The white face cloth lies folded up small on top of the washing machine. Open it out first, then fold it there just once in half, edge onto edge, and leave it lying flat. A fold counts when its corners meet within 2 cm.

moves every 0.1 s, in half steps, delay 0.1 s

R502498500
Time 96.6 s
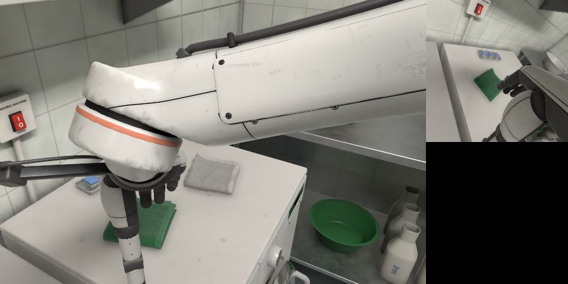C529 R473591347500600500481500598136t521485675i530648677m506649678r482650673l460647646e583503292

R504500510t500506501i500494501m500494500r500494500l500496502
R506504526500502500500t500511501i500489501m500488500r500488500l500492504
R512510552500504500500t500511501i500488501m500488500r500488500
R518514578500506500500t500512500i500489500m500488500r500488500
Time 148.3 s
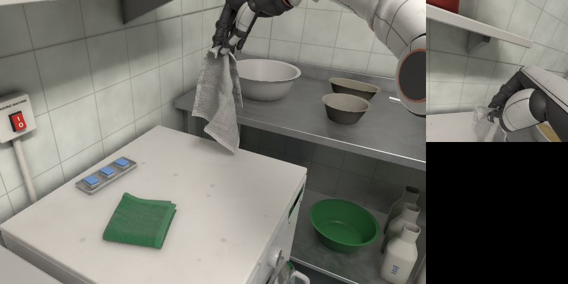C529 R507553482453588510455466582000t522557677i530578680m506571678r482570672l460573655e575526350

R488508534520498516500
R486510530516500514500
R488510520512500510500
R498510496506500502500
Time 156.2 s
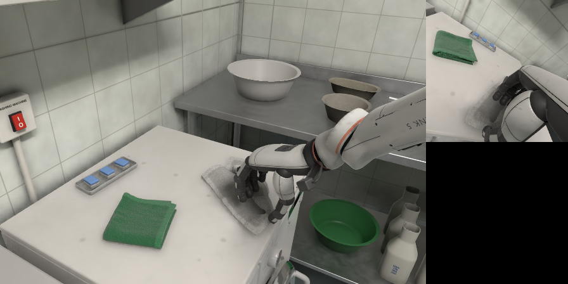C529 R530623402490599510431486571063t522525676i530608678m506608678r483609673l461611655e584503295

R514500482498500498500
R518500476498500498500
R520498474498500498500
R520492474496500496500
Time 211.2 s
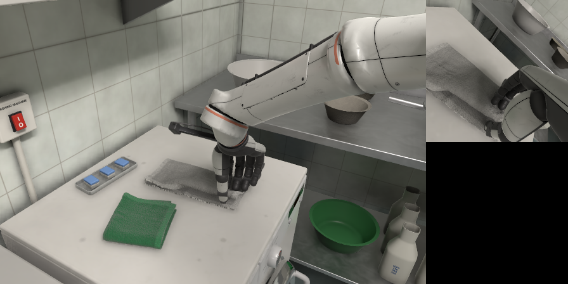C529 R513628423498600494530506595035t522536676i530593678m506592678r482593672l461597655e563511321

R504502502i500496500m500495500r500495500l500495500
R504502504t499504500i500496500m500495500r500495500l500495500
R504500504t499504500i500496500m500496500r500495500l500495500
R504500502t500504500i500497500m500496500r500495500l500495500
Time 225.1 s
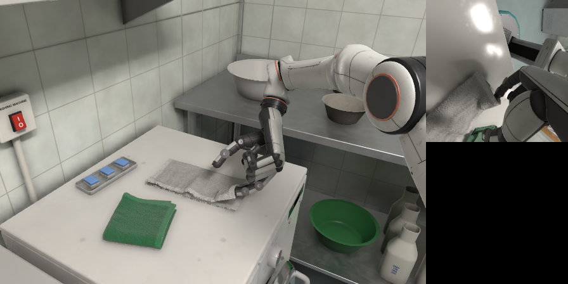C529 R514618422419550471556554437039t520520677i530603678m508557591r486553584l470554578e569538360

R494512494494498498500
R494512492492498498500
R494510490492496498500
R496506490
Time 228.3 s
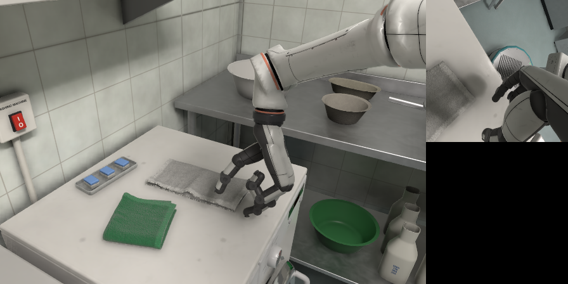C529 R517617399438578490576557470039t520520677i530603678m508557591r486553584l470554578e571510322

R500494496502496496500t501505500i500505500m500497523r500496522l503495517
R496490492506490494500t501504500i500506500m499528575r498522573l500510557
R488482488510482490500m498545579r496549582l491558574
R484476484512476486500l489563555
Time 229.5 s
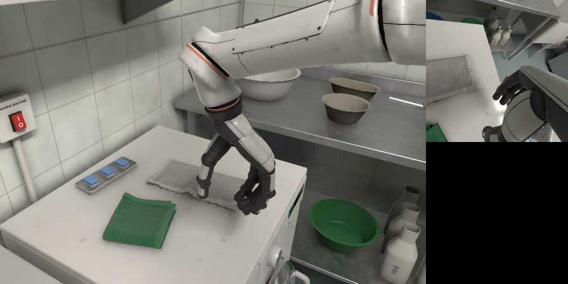C529 R507605390471595492591530528064t521524677i530609678m506609678r483610673l461613655e567507310

R462492484514470484500
R458496484514470484500
R456498484514470486500
R458500484514470486500
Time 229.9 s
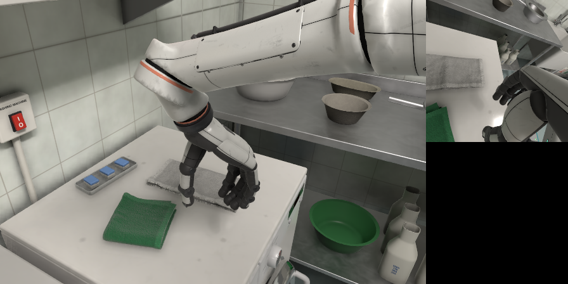C529 R498605387485599497585514551064t521524677i530609678m506609678r483610673l461613655e562508309

R460498484514468486500
R458498484514468486500
R458500484514470486500
R458500482514470486500
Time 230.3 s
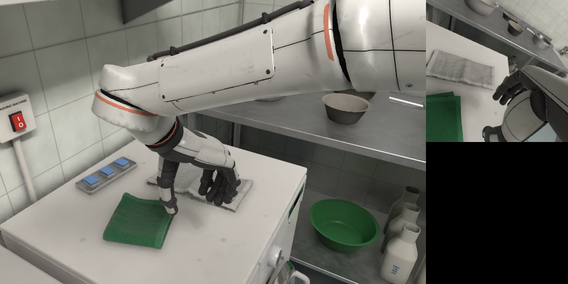C529 R489605384497600505570498571064t521524677i530609678m506609678r483610673l461613655e558509307

R460498484514470486500
R460498484514470486500
R462500484514472486500
R464500484512474488500
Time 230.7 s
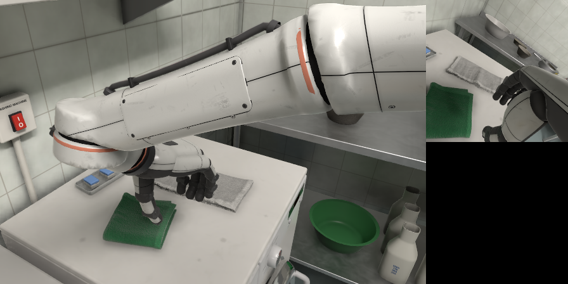C529 R480605382507598516551482584064t521524677i530609678m506609678r483610673l461613655e553510304

R474500488510480490500
R486500492506488494500
R496500496502494500500
R500498500
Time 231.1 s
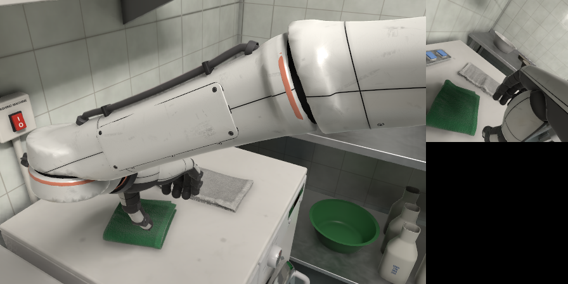C529 R476605380510597522540476588064t521524677i530609678m506609678r483610673l461613655e551511303

hold
R502498500500500500500
R502498502
R506500512498500500500
R512504528
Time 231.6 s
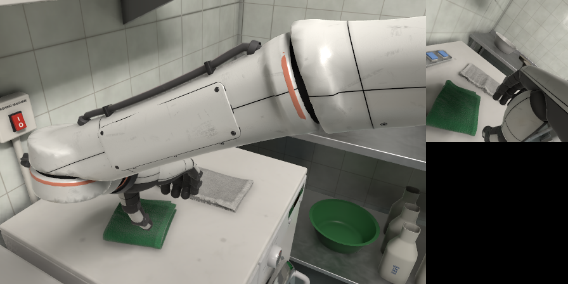C529 R476605381510597522540476588064t521524677i530609678m506609678r483610673l461613655e551511304

R520508554496502504500
R526512576492502504500
R530512590492500504500
R534514596492500504500
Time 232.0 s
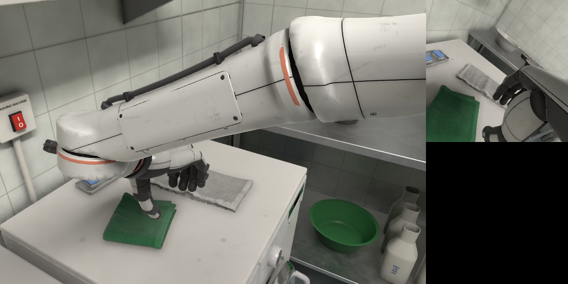C529 R480607394509598517541481589064t521524677i530609678m506609678r483610673l461613655e552512309

R534516596492502506500
R536520598494502506500
R538526596494502504500
R538530592494502504500
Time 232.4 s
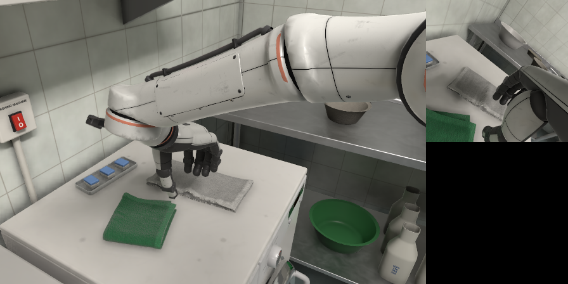C529 R487612415505599510543489590064t521524677i530609678m506609678r483610673l461613655e551515319

R536534582496502504500
R532534568496502504500
R522534546
R512530524
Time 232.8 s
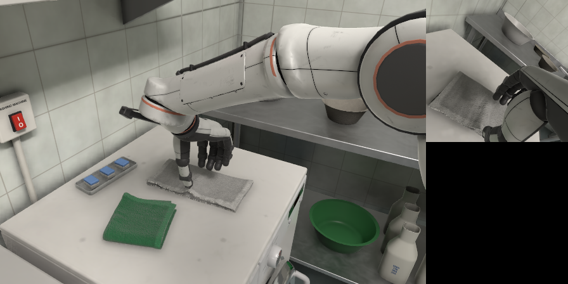C529 R494620432503600504544495589064t521524677i530609678m506609678r483610673l461613655e550520329

R506528508502500502500
R504526500
R502520498
R502510498
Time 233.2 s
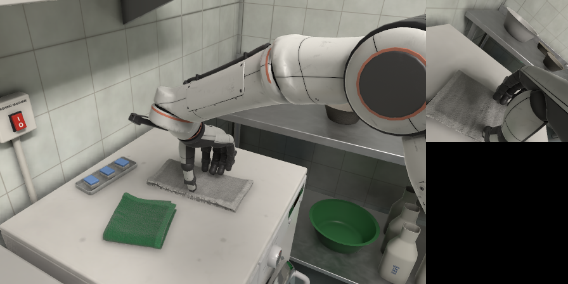C529 R495627434502600504544495589064t521524677i530609678m506609678r483610673l461613655e549521330

hold
hold
R502494498
R500486498
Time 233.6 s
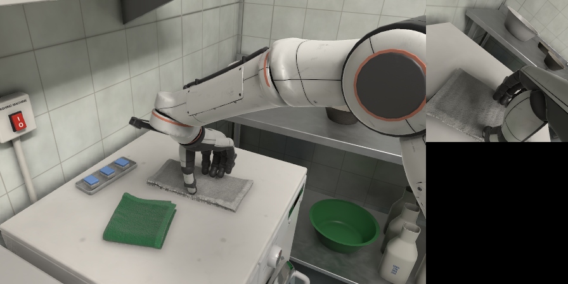C529 R495627434502600504544495589064t521524677i530609678m506609678r483610673l461613655e549521330

R498472500
R492462502
R474466508502500498500
R452478516504498498500
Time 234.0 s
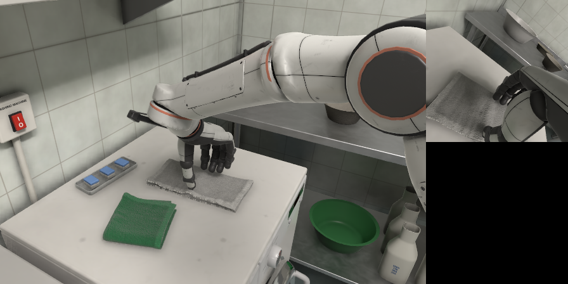C529 R493621434502600505545495589064t521524677i530609678m506609678r482610673l461613655e548521330

R432488524
R422494528504498498500
R422500526506496498500
R434504522
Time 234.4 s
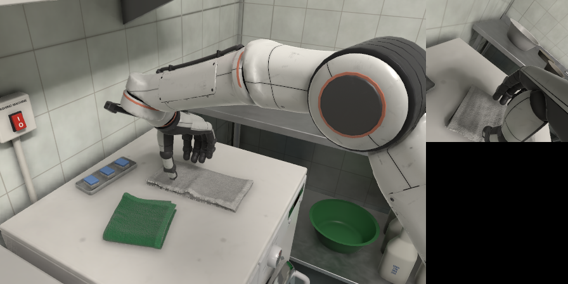C529 R475620441505600508543491590064t521524677i530609678m506609678r482610673l461613655e537532336

R456512516504498502500
R476520510
R492524504
R500524500
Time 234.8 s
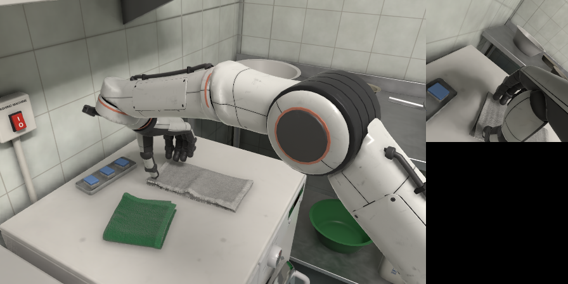C529 R469623444504599509542490590064t521524677i530609678m506609678r482610673l461613655e532539339

R504520498
R504510498
R502502498
hold
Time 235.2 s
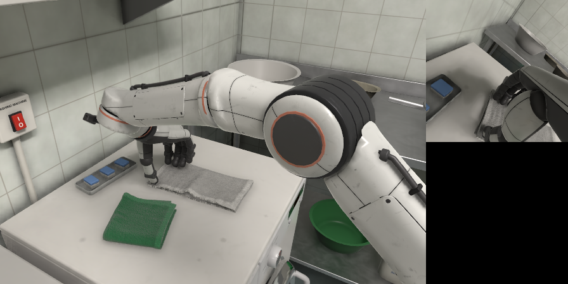C529 R468627443504599509542490590064t521524677i530609678m506609678r482610673l461613655e532539339

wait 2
R502494498t501499500
R504486498
R504470496
R504458492t500499500
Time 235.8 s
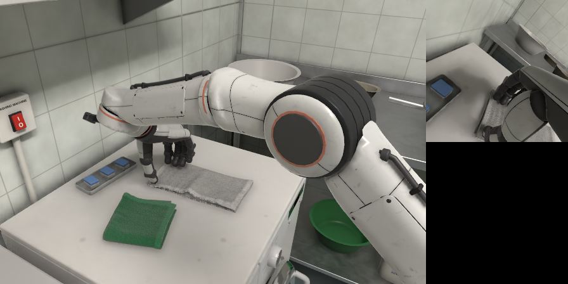C529 R469625443504600509542490590064t522524677i530609678m506609678r482610673l461613655e533538338

R504454474502498498500
R506456454
R510456430504500498500
R514458410506502498500
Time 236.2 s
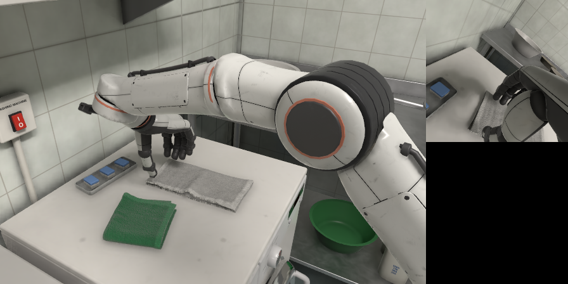C529 R469616436505599511541488590065t522524677i530609678m506609678r482610673l461613655e536529331

R514464402506500496500
R512470400504500496500
R512478398504502496500
R513484394504500496500
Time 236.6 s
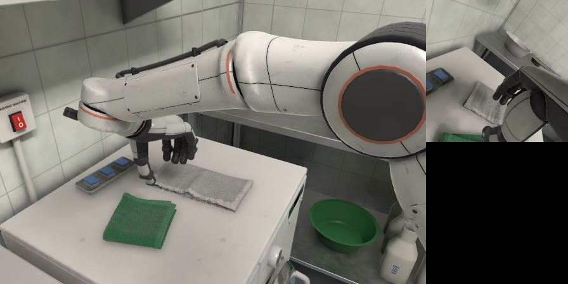C529 R472608412507598517541482589065t522523677i530609678m506609678r482610673l461613655e543518318

R514488396502500496500
R514490398502502496500
R512490402504500496500
R512492412
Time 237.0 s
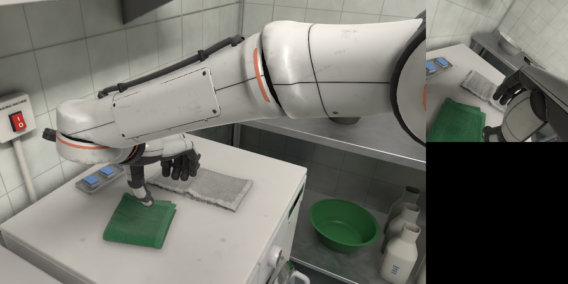C529 R475606390509597522540477588065t522523677i530609678m506609678r482610673l461613655e549512307

R510492434500500498500
R506496458500502498500
R502498480
hold
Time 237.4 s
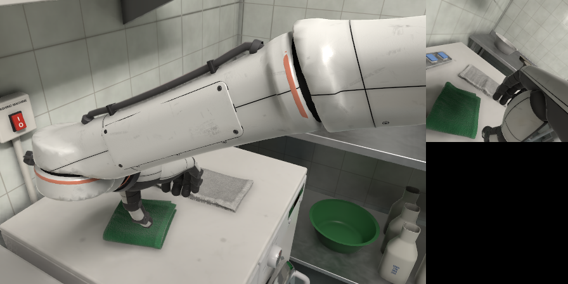C529 R476605380509597523541475588065t522523677i530609678m506609678r482610673l461613655e552511303

hold
hold
hold
hold
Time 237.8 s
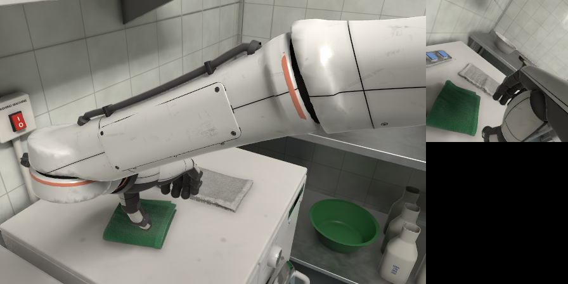C529 R476605380510597522541476588065t522523677i530609678m506609678r482610673l461613655e551511303

hold
hold
hold
hold
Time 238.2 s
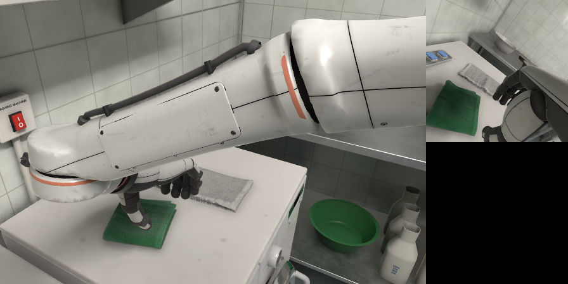C529 R476605380510597522541476588065t522523677i530609678m506609678r482610673l461613655e551511303

hold
hold
hold
hold
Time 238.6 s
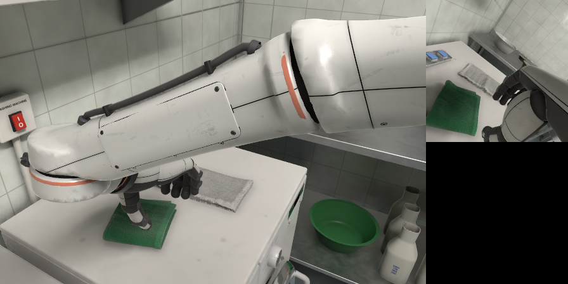C529 R476605380510597522541476588065t522523677i530609678m506609678r482610673l461613655e551511303

done
